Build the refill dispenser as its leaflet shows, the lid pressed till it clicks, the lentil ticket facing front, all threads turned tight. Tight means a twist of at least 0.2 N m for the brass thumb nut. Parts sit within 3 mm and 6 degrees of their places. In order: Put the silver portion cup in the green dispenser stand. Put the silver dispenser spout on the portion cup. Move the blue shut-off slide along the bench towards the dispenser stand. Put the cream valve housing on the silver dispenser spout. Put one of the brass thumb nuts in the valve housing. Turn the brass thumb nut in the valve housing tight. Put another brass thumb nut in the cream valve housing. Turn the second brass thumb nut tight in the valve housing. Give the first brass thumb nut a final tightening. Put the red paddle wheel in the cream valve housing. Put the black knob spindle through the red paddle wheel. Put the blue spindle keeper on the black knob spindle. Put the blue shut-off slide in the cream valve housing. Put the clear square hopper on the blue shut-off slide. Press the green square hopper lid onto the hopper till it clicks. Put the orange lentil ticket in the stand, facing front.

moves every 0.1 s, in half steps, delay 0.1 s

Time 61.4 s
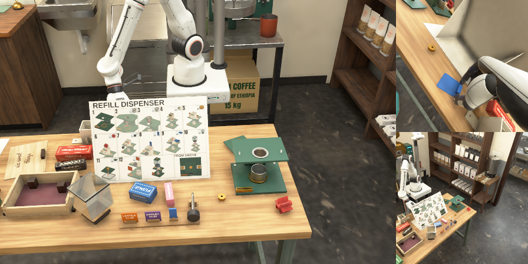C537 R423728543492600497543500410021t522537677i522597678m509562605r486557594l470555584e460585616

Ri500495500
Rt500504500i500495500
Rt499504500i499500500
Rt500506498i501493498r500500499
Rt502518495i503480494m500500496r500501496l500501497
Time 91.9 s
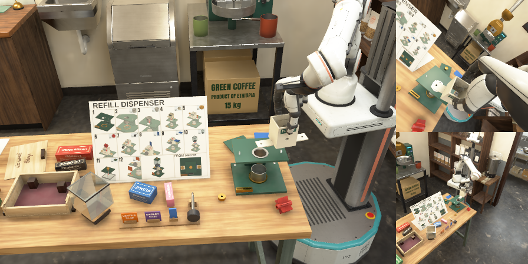C537 R562666481500600500482500598040t522525676i522608678m509564589r486561579l469559573e622595541

B501525458
Rt503526495i502475495 B501521465
B501517472
B501513478
B500509485
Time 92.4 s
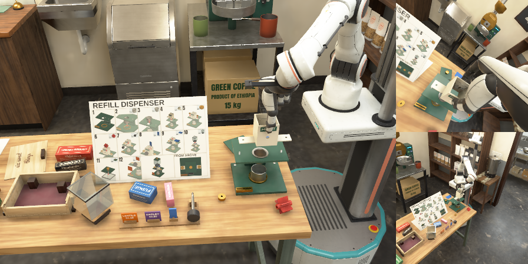C537 R551666484500600500494500600040t522525676i521608678m509564589r486561579l469559573e618595535

B500505492
hold
hold
R504520503
R505542502
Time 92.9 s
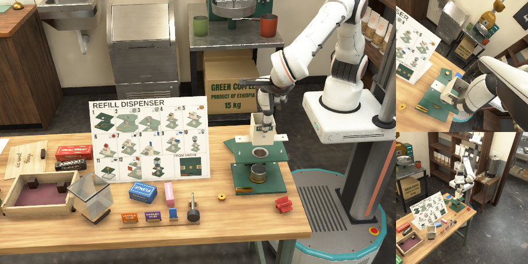C537 R550668484500600500496500600040t522525676i521608678m509564589r486561579l469559573e617595535

R505544502
R505532502501498502500
R505518502
R504508503
R502502504
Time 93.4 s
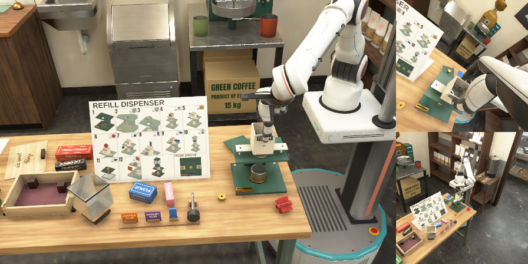C537 R550676484499600501495499600040t522525676i521608678m509564589r486561579l469559573e617595534

hold
Rt501526495
hold
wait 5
R503496505
hold
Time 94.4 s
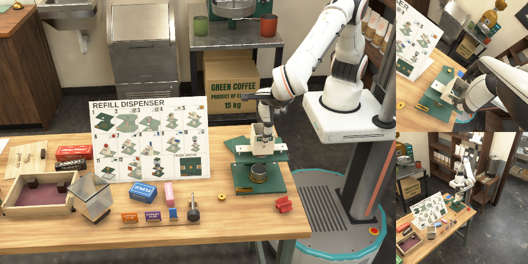C537 R550677484499600500495500600040t522525676i521608678m509564589r486561579l469559573e618595534

R503498505
R502498504
hold
R501498502
R497504499497500499500
R495510498496500497500
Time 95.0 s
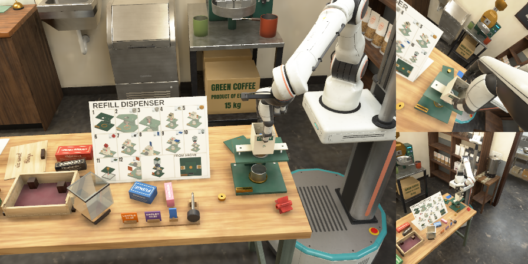C537 R550677485499600500495500600040t522525676i521608678m509564589r486561579l469559573e617595534

R496506500
hold
R503498501498498501500
hold
Rt500526495
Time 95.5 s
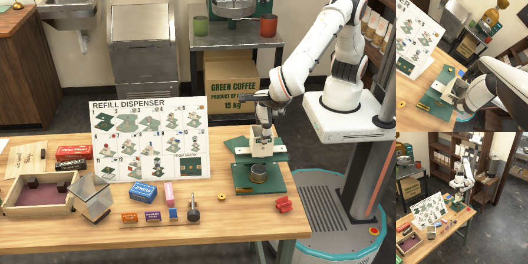C537 R549678484501600498494502600040t522525676i521608678m509564589r486561579l469559573e617595534

hold
hold
R502498504
R504502503501500502500
R503506501
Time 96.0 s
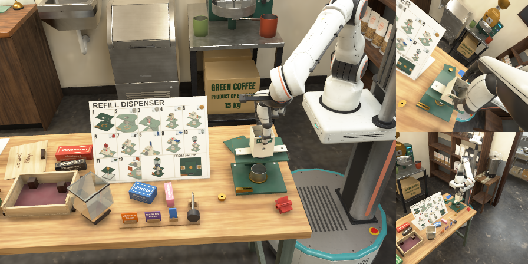C537 R549679484500600498494502600040t520525676i521608678m509564589r486561579l469559573e617595534

R503508501
R502508504
R502510504
R501508502
R501508502
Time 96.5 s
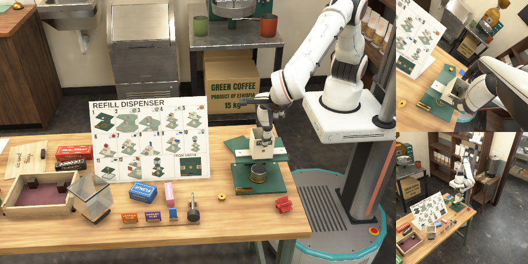C537 R550681484500600499494501600040t521525676i521608678m509564589r486561579l469559573e617596534

R502506504
R501498502
hold
R502498504
hold
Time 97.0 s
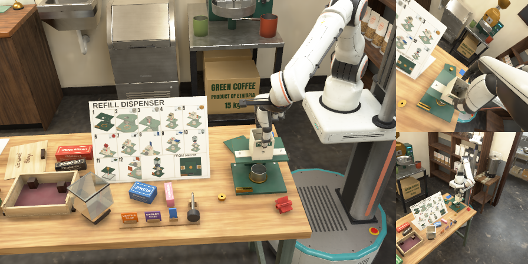C537 R549682484500600499494501600040t521525676i521608678m509564589r486561579l469559573e617596534

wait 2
Rt502522496i502478496
Rt501509499i501491499
Rt500499500i500501500
hold
Rt500499500i500502500
Rt500499500i500502500
Rt500496500i500504500m500500501r500500501l500500501
Rt500490500i500509500m500499507r500500504l501498505
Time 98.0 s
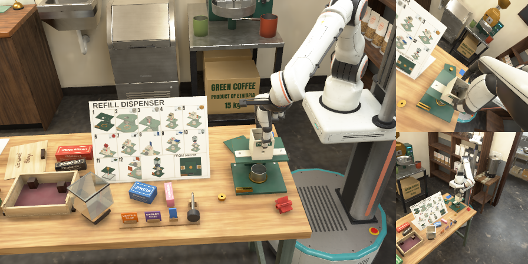C537 R549682484500600499494501600046t521521676i521612678m509564589r486561580l469559573e617596534

Rt500490500i500509500m500499508r500497508l500498504
Rt500494500i500506500m500500508r500498505l501498508
Rm500500508r500498507
Rm500499507r500498507l501499506
Rm500499505r500498505l500500502
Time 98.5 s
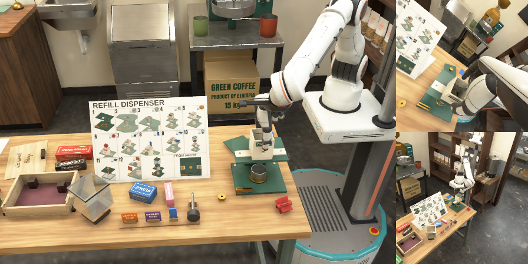C537 R549682484500600499494501600059t521511676i521621678m509563603r486558591l470556583e617596534

Rl500500502
Rr500500501
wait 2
R501474502t500506500i500495500
R500446500t500511500i500490500
R493424494498500501500t500513500i500488500
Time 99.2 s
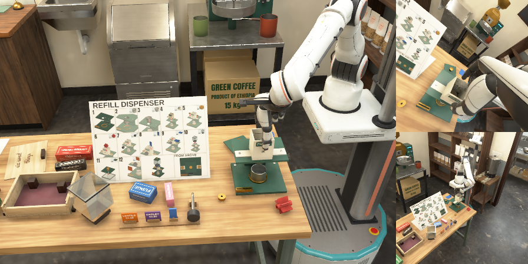C537 R549678484500600499494501600054t521515676i521617678m509562605r486557594l469556585e617595534

R482418484497498504500t500511500i500488500
R463410473493500508500t500510500i500488500
R450406464486504513500t500509500i500495500
R441410464480514518500t500502500i500496500
R439420464474526521500t501503500
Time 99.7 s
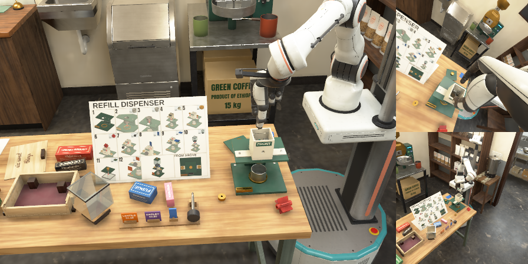C537 R540655476492599491496508600029t521532676i521601678m509562605r486557594l469556585e613599531

R444446471471536518500t501503499i501494499r500500499l501500499
R452470478470544516500t500501500i500499500r499500500l501500500
R462492485472548511500t500503499i500496499l500500499
R468502488473550508500t501510498i501490498m500500496r500501497l500500497
R473514489476548505500t500500501i500499500m499500501r500501500l500499500
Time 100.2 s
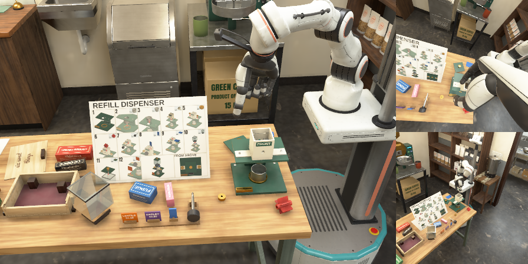C537 R526645469473593475530533589023t522535676i522596677m509562605r486557593l470556584e603608527

R476520491477550502500i499505501r500500501
R481528493479550497500m500500503
R484530494480552496500t500498500
R487534495481552493500
R489536496482552491500l501501500
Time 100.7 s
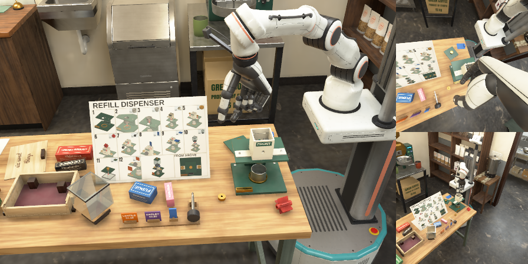C537 R520652466460588474567547557025t521534677i522598678m509562606r486557593l469555584e596614528

R492538497486550489500
R493540494487550486500
R495544494487550486500
R496544495488550484500
R497544495490550483500
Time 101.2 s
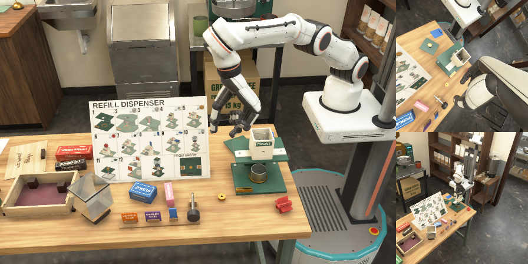C537 R517664464461590484590541512025t521534676i522598678m509562606r486557594l470556584e590618530

R497546495491550480500
R497550495492550479500
R497550493492548479500
R498554492494548478500
R497556493493550477500
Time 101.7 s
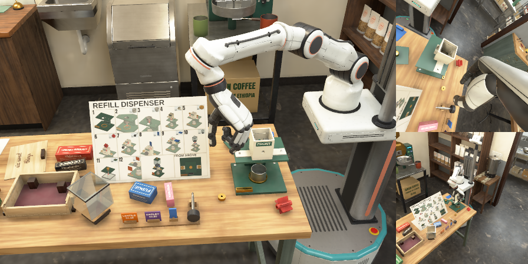C537 R517678463474596494591523466025t521534676i522598678m509562606r486557594l470556584e585622532

R495564494495550476500
R495570494496548478500
R495580494496546478500
R495586498498540481500
R497592504499532487500
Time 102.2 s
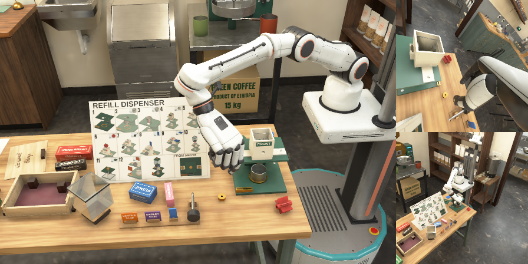C537 R516698461495600500569503428025t521534676i522598678m509562606r486557594l470556584e580627535

R501584506499520494500
R502564510499510498500
R502546508498504501500
R503524505
R504508503499500503500
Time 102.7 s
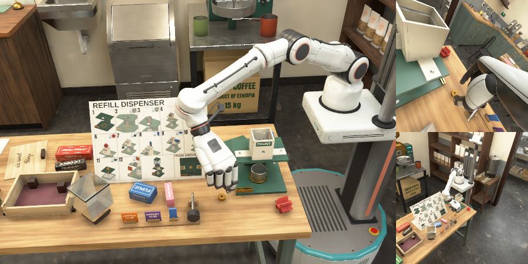C537 R516717462501600500558499419025t521534676i522598678m509562606r486557594l470556584e578628536

R504500503
hold
hold
R501498502
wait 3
R501516497
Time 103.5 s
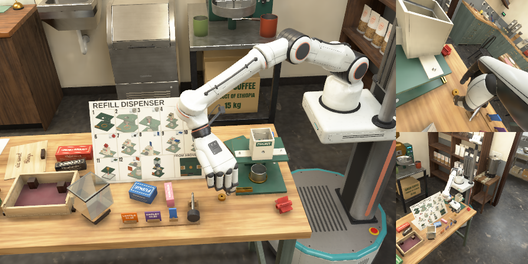C537 R516717462500600500559500419025t521534676i522598678m509562606r486557594l470556584e579628536

R498534492
R499542494
R499536498
R501526502
R504518503
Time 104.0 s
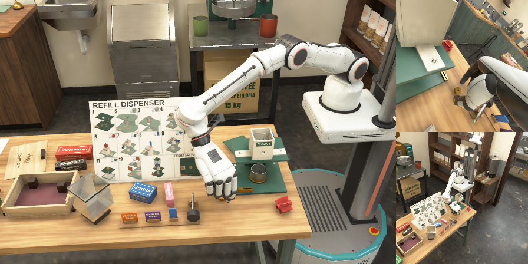C537 R515727460501600500559500419025t521534676i522598678m509562606r486557594l470556584e577633534

hold
R501498502
hold
R501498502
Rt500503500i500498500
Rt500505500i500496500
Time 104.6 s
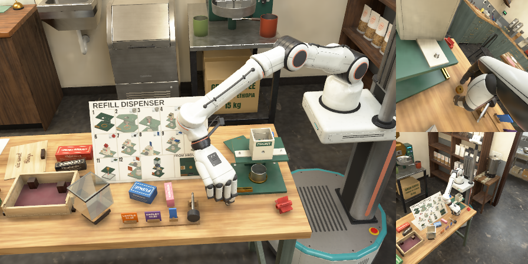C537 R515728460500600500559500419025t521534676i522598678m509562606r486557594l470556584e577634534

hold
Rt500504500i500496500
Rt500503500i500496500
Rt500503500i500496500
Rt500504500i500496500
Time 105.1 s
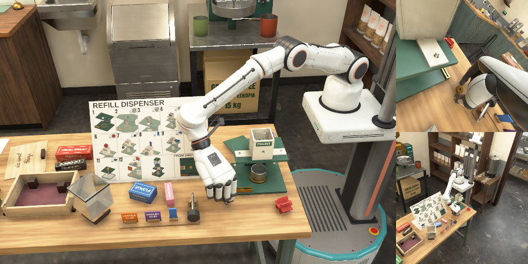C537 R515728460500600500559500419016t522540676i522593678m509562606r486557594l470556584e577634534

Ri500496500
Rt500504500i500496500
Rt499504500i500495500
Rt500501499i500498499
Rt501506498i501494498m500500497r500500498l500500498
Rt501511497i502490497m500499495r500500496l501500496
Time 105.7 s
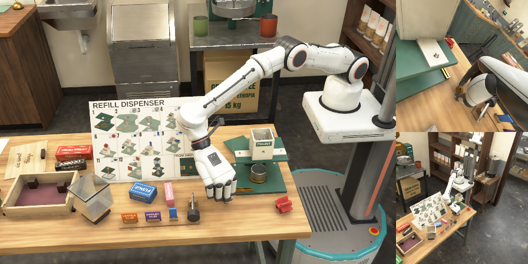C537 R515728460500600500559500419010t522544676i522588678m509562606r486557593l470556584e577634534

Rt501512497i502489497m500499495r500500496
Ri501489497m500500495r500500496l501501496
Rm500500495r500500496l501501496
Rm500500496r500501496
Rm500500496r500501496l500501497
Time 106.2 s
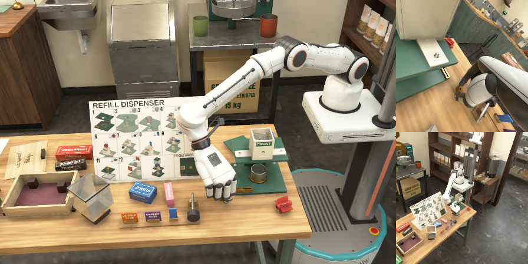C537 R515728460500600500559500419008t522545676i522587678m509562598r486557587l470557578e577634534

Rm500500496r500501496l500501497
R503494501m500500496r500501496l500501497
R503474501m500501496l500501497
R499450498t500511497r499502498
R485430487500502500500m500502498l500501499
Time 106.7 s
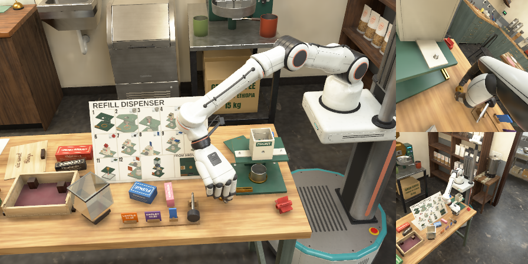C537 R515725460500600500559500419008t522545676i522587678m510563591r486558581l469559573e577632535

R474420477499508498500
R471408480501516497500i502489497r500502499
R475392490501526497500
R486388504499534498500
R498394519497540499500
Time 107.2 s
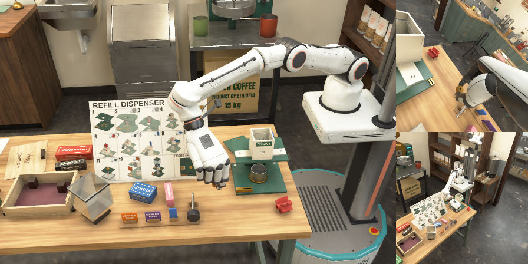C537 R509703456502600500548499413009t522546676i522587678m510564589r486561580l469559572e577633535

R512418530497536499500
R526450541498530501500
R534472548498526501500
R540478552499522503500
R550494556501518502500
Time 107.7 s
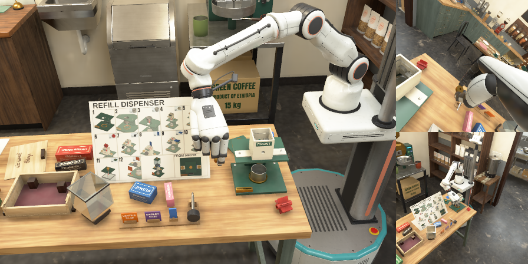C537 R514685465502600497516497401009t522546676i522587678m510564589r486561580l469559572e594603548

R561514560501514502500
R560524558504510503500
R554524550
R544522537503502501500
R535520528
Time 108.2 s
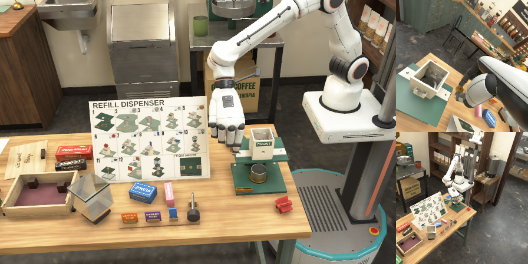C537 R527689479500600498506498400009t522546676i522587678m510564589r486561580l469559572e609590557

R524510518
R513504509
hold
hold
hold
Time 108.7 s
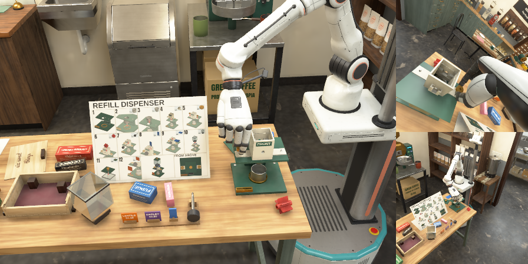C537 R531692482499600499506499400009t522546676i522587678m510564589r486561580l469559572e611589558

hold
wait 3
R501500506497500499500
R501502511496500500500
R501504511496500500500
hold
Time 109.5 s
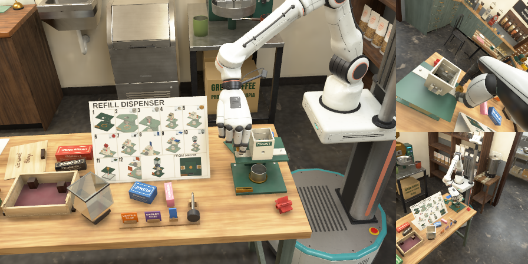C537 R531693483500600497506497400009t522546676i522587678m510564589r486561580l469559572e610589559

R502500504
R504498503498500501500
hold
hold
hold
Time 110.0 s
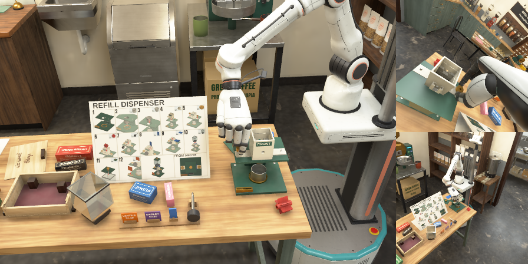C537 R531693483500600496506496400009t522546676i522587678m510564589r486561580l469559572e610589559

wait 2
R502500504
R501502502
R501504502
R501504502
R502504504
R502502504
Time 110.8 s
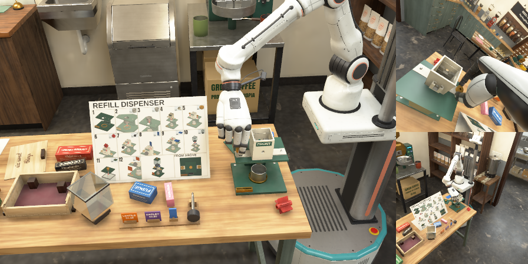C537 R531694483500600496506496400009t522546676i522587678m510564589r486561580l469559572e610589558

R504502503
R502496504
hold
Rt502510497
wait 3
R505496502
R507496501
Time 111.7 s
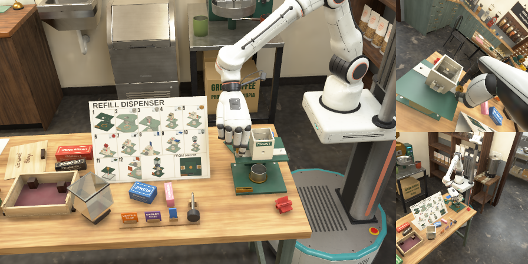C537 R531695483500600496506496400009t522546676i522588678m510564589r486561580l469559572e610589558

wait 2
R503498501t501505499i501494498
R500498500t501500500i501500500
Rt500499500i500501500
Rt500499500i500502500
Rt499499500i499502500
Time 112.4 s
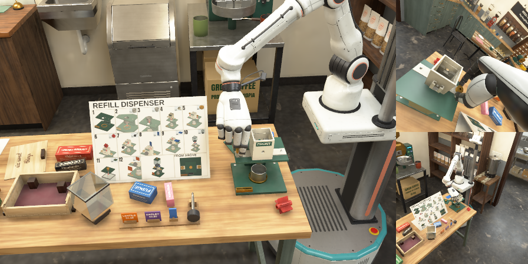C537 R531695483500600496506496400012t522544676i523589678m510564589r486561580l469559572e609589558

Rt500499500
hold
R503498501502500499500i500501500
R504498500506500499500
hold
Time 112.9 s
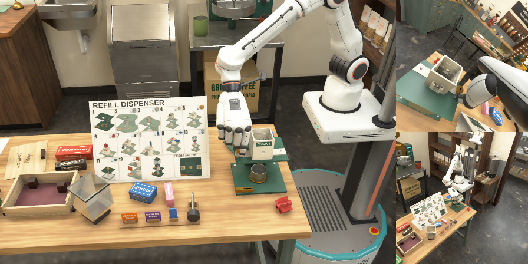C537 R531695483500600498506498400014t522542676i522591678m510564589r486561580l469559572e609589558

R503498501504500500500
hold
hold
R504498503
Rr501500500l499500500
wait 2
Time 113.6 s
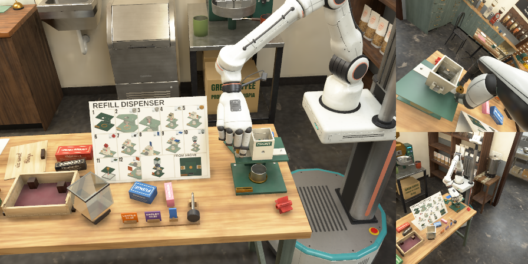C537 R531695483500600500506500400014t522542676i522591678m510564589r487561580l468559572e609589557

Rt500504500i500495500m499498516r499496514l502496512
hold
Rt500499500i500495500
Rt499500500i500499500
Rt500504499i500496499m500500499r500500499
Rt501509498i501493498m500499495r500500496l501501497
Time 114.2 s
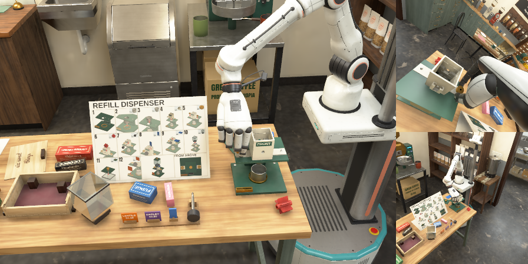C537 R532695483500600500506500400011t521542677i522587679m509562605r486557594l470555584e609589557

Rt501509498i501492498r500500496l501501496
Rt501509498m500500495r500500496l501501496
Rm500500495r500500496l501501496
Rr500501496
Rm500500496r500501496l500501497
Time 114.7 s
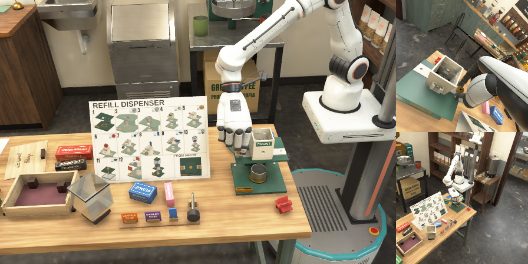C537 R531695483500600500506500400009t521544676i522586678m509562597r486557586l470557578e609589557

Rm500500496r500501496l500501497
hold
Rm500500496r499501497l500501497
hold
Rm500501497r500502498l500501498
